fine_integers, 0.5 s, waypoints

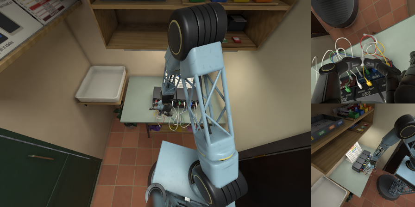R 470 282 143, 1 0 -100, 25 97 0, 3, tips 0 -16 159, 30 125 156, 0 11 161, -30 126 155. Base. Camera 7 224 998, 53 16 -83, 28 -96 0
47043,28201,14305,3988,31070,19,336,0,-1580,15912,3034,12513,15557,0,1087,16094,-3034,12621,15514,0,0,0

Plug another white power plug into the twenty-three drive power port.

47814,21542,13509,6792,30616,-69,28,0,324,14596,3034,12577,15492,0,-1754,13951,-3034,12628,15506,-1,0,1
